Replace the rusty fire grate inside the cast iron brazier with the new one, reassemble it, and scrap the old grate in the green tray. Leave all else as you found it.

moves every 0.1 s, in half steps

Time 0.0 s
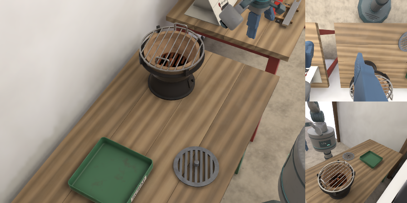C551 R583730505500600500428500431090e615609436

R500498497500500500468
R486500500500506500500
R465504504500516500500
R439508509500526500500
R421510513500534500500
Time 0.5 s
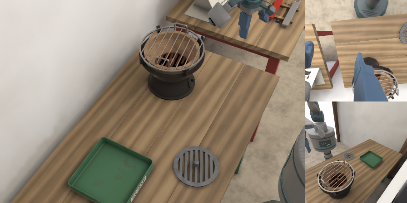C551 R574732507500600500419500441089e611611439

R409510516501538501500
R408512515501540501500
R409512516501540501500
R409512516501540501500
R408512518501540501500
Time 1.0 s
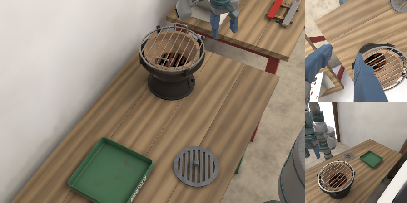C551 R550735512501600500404501473058e598620445

R409512516501540501500
R409512516501540501500
R409512516501540501500
R408512518501540501500
R408512518501540501500
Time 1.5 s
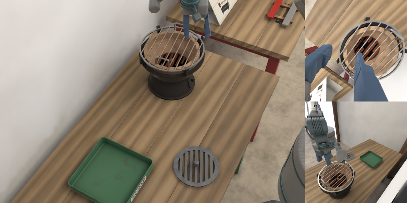C551 R526739517501600500400501510058e584633451

R412512516501538501500
R414512515501538501500
R426510514500532503500
R445508509500524503500
R469502505501514501500
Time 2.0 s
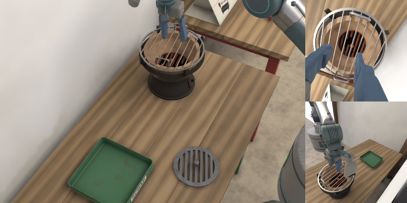C551 R507742520501600499407501537058e573650456

R487498501501506501500
hold
hold
hold
hold
R503496497
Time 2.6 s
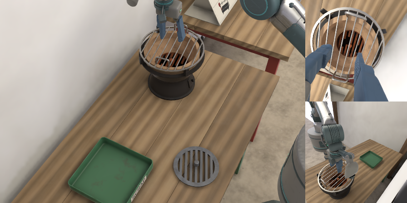C551 R506742521500600500408500538058e571652456

R506494497
hold
hold
hold
R499516501
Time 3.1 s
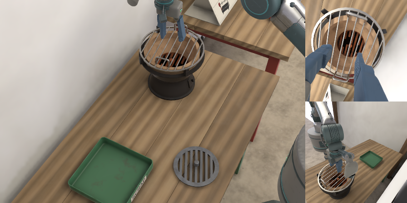C551 R507742520500600500408500538058e572651456

R497532506
R496544507500498500500
R497542506
R499538501
R501536499
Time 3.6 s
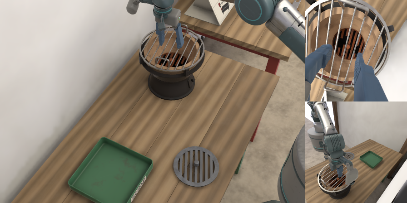C551 R505753522500600500407500537058e570658458

R503528497
R503520497
hold
R503508497
R504506499
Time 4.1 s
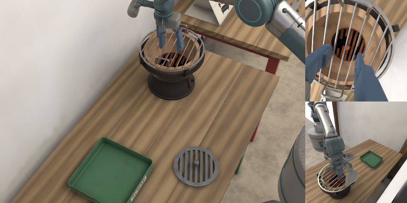C551 R506756522500600500407500537058e569659459

R507508496
R507508496
R504506496
R503508497
R503512497
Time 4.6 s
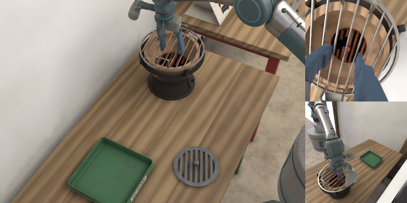C551 R506759522500600500407500537058e569660459

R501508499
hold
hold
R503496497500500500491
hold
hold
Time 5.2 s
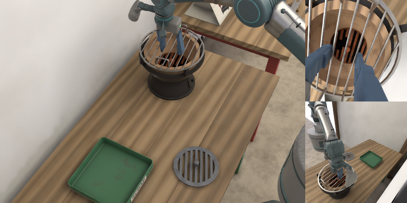C551 R506760522500600500407500537057e569660459

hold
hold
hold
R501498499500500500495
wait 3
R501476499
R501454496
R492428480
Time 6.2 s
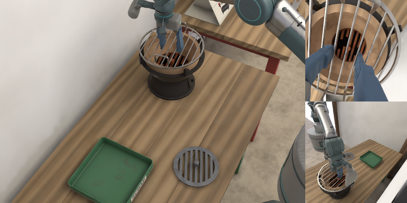C551 R506757522500600500407500538053e570658458

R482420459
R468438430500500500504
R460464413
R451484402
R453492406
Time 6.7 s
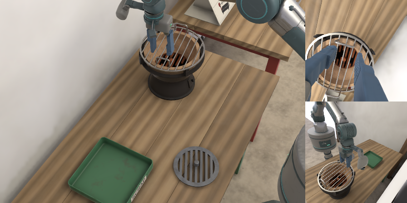C551 R496744502500600500407500538048e567647448

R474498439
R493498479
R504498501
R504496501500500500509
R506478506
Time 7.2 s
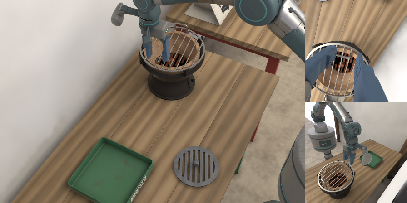C551 R493744497500600500407500538048e565646444

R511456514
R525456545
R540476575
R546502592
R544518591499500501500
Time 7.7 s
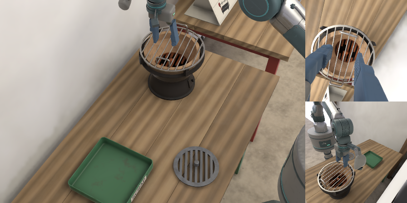C551 R500738510500600500407500538057e569648450

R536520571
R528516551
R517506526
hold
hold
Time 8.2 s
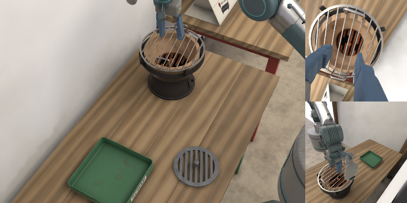C551 R506742522500600499407500537057e571654457

hold
R503518497
R503538497
R504554496
R503552497
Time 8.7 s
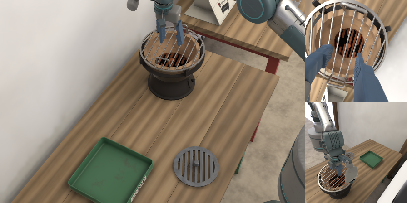C551 R506750522500600499407500537057e570656458

R504542496
R503528497
R501516499
R503512497
R501506499
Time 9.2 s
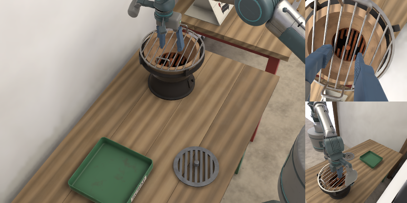C551 R506756522500600500407500537057e570659459

R501506499
R504504496
R509500494
R507500496
R504504499
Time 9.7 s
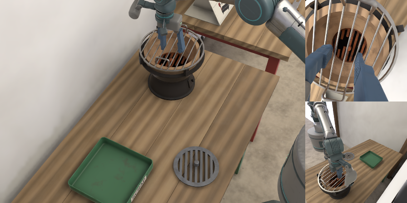C551 R507757522500600500407500537057e570658459

R501510499
R503514497
R503508497
hold
R503506497500498503492
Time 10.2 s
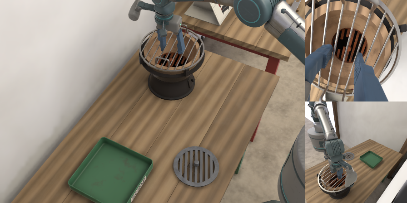C551 R507759522501600500407501537057e569660459

hold
R503506497500500503500
hold
R501506499
R501504499501500501494
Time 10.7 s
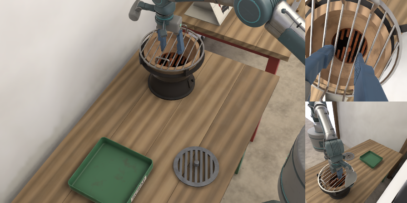C551 R507759522501600499407501537054e569660459

hold
hold
R501502499501498501490
hold
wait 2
R501482499
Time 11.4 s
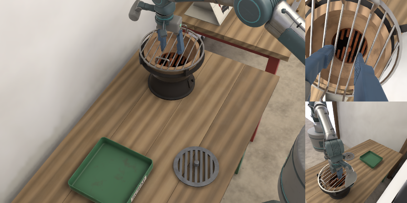C551 R507759522501600500407501537053e569660459

R499460496
R492432480
R483418457
R469432432
R458456412
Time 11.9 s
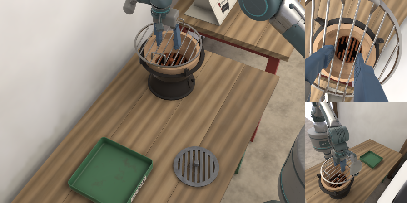C551 R502745512500600500407499537053e570650453

R453480401499500499500
R450490401
R453500401
R453504401
R453508401
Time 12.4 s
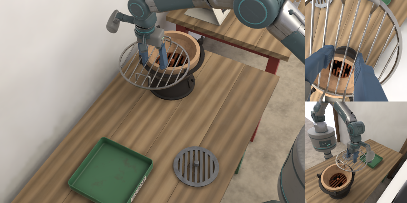C551 R488745487500600500407500537053e564644440

R453512401
R454514402
R454516402
R454518405
R454522405
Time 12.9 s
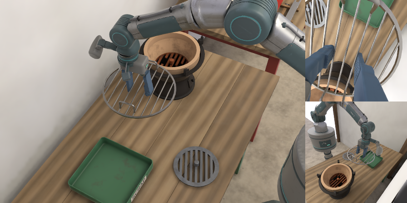C551 R475751461500600500407500537053e556646428

R454524405
R456526403
R457530405
R457534408
R457538411
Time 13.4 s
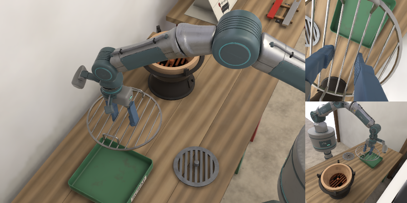C551 R463760437500600500407500537053e548654416

R458544412
R463552416
R465560422
R468568430
R472578440
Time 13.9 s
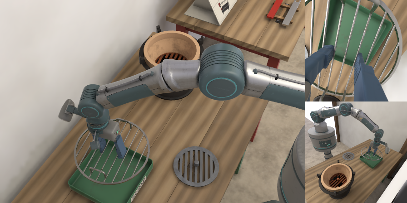C551 R453775418500600500407500537053e539670406

R481586455
R489586472
R497572486
R503552497500502500500
R504532501
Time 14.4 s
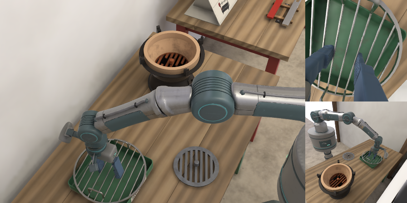C551 R450796411500600500407500538053e535689403

R504520501500500500500
R504506501
hold
hold
R501504501500500500510
R500504503500500500503
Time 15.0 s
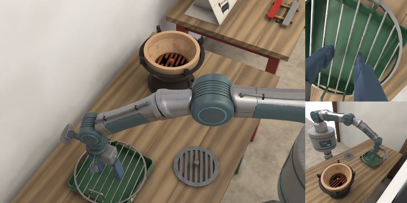C551 R450798411500600500407500537053e535692403

hold
R504498501
R503476500
R503450500
R506418503
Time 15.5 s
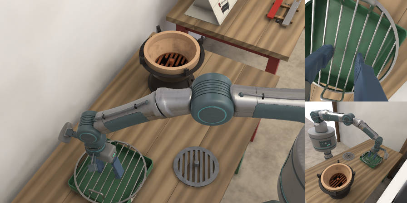C551 R449795412500600500407500537057e535690403

R510398507500500500476
R518388519
R531390531500502500500
R543398547
R553408557500502500500
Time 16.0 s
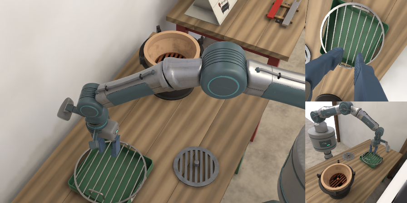C551 R454769418499600500408499538033e541665406

R562424568
R566436576500504500500
R573448583
R576456585500504497500
R577464587
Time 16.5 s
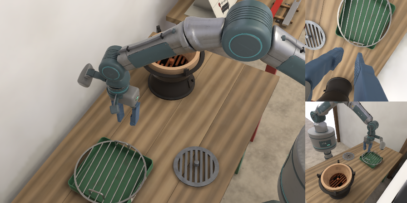C551 R469755436499600500408499540033e553644415

R577472587501504499500
R578476588500504500500
R578480588
R578486591501504499500
R577490590501504499500
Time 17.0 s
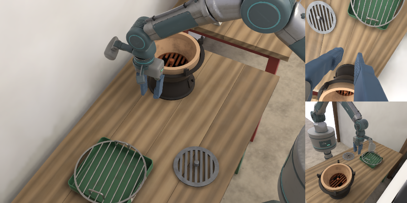C551 R490749461499600500410499543033e564634426

R578492588
R580494590500504500500
R578496591
R578498591501504499500
R577498590501504499500
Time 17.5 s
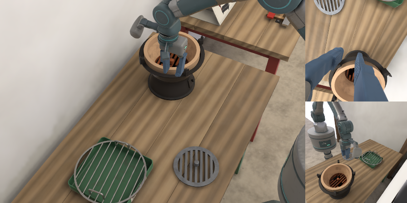C551 R508748482499600499411500546033e574631437

R578500588
R577500587500504500500
R573500583
R559498566
R542498546501502499500
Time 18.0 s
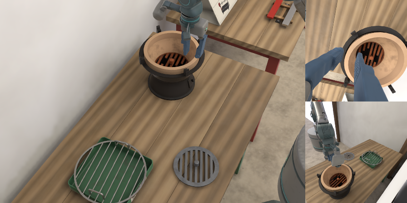C551 R528748506499600499413500548033e583631448

R522498523
hold
hold
hold
hold
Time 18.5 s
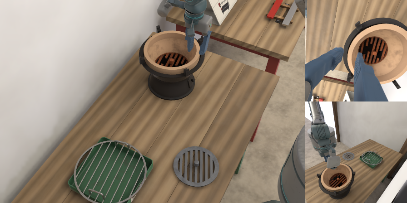C551 R531749509500600500413500549033e584632450

R501520496
R504542493
R506556492
R506552494
R507542496
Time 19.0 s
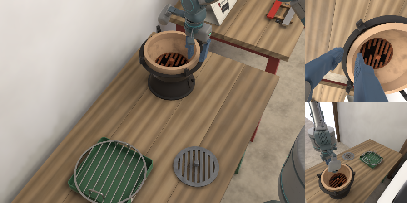C551 R532759508500600500413500549033e582636452

R506528497500500500488
R504512496
R504504496
hold
hold
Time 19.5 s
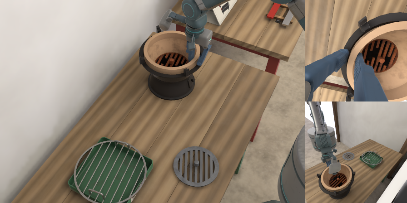C551 R533763508500600499413500549021e581637453

R503496497501500501480
hold
hold
hold
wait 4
R499494499
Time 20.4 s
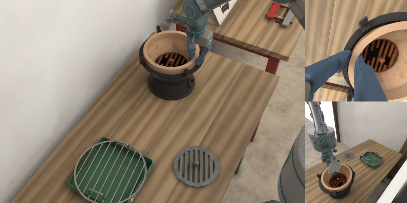C551 R533763508500600500413500550013e582637453

R499492499
hold
R500494497
hold
R501496499500498500500
R503494503500492500500
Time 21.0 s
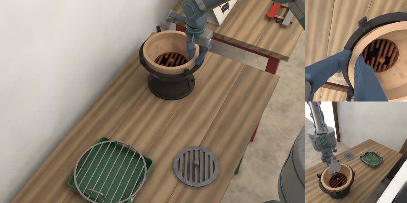C551 R533763508500600500413500549013e582637453

R506494509500484500500
R507496510500480500500
R506494509500482500500
R503490506500488500500
R500482503
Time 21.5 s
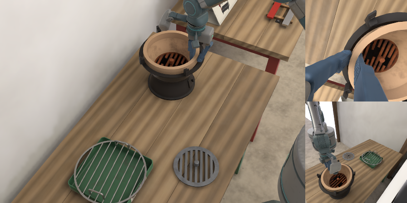C551 R534763510501600500408501539013e582638454

R500472500499496496500
R499460499496498493500
R499450499494498489500
R499444499496498487500
R499442499494498486500
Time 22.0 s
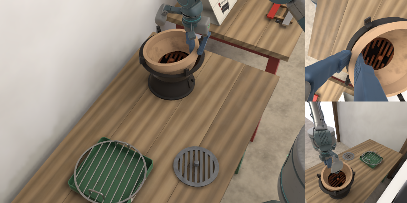C551 R534753510511599495408512537014e581638453

R500444500494500486500
R500452500496500490500
R503464500499500493500
R507478496
R510482496500500500500
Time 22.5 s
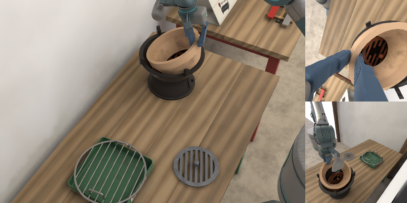C551 R534745510520598492409521536015e579639453

hold
R504494499500500503525
hold
hold
R501498496
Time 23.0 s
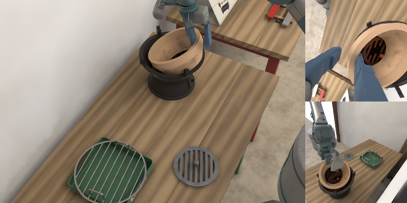C551 R535744510519598492409521537040e580638453

R503498494500500500500
hold
hold
R500500497
R497500497
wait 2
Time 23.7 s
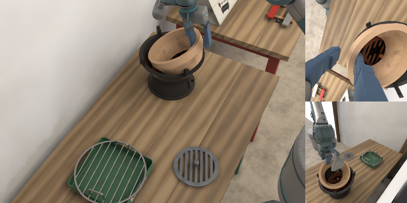C551 R534744510519598492409521537040e580638453

hold
hold
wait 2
R501500499
R504500499
hold
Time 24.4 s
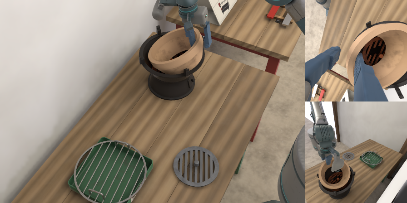C551 R534745510519598492409521537040e580639453

hold
hold
R501518499500500503500
R501540499
R506552497
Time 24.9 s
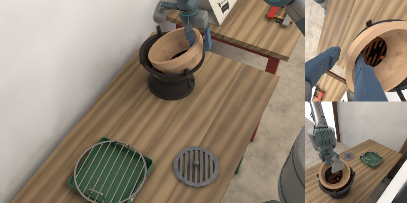C551 R535750510518598492409520537040e579640454

R507548496
R509536494
R509526494500500503486
R507512496
R507502496500500500500
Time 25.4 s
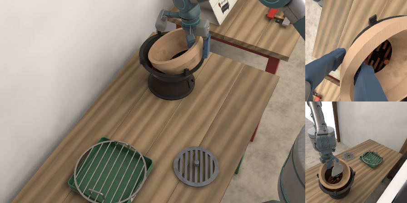C551 R536758510517598492409519537026e579643456

R506496497
R503496497
hold
R501498499500500500474
hold
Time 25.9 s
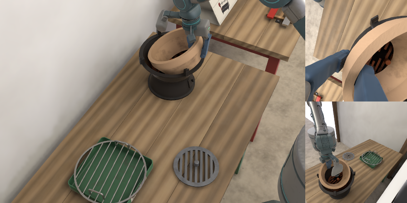C551 R537758509518598491409520537015e579643456

hold
hold
hold
hold
R497492497
R497486497500500500500
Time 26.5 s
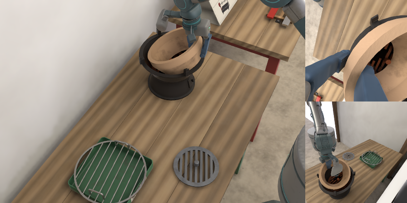C551 R537758509518598492409519537015e579642456

R496484499501500504500
R496484499504500510500
R491480503508500520500
R489476506511500526500
R484472507514500534500
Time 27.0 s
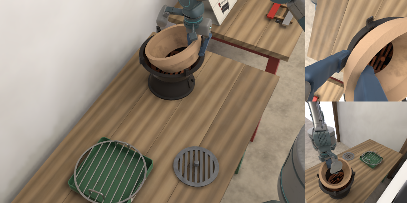C551 R535755510507600496408508537015e582638454

R482472507517500537500
R480466508518500541500
R482462507517500540500
R493446501512496533500
R506434492508488523500
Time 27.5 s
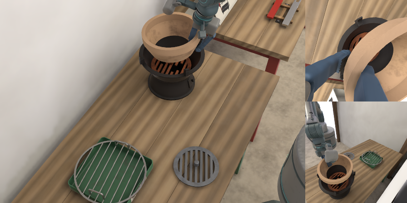C551 R531747511478597508409477534015e591626448

R524436479506476514500
R540450466503466509500
R550468459500462506500
R551478461499460504500
R550488459500460503500
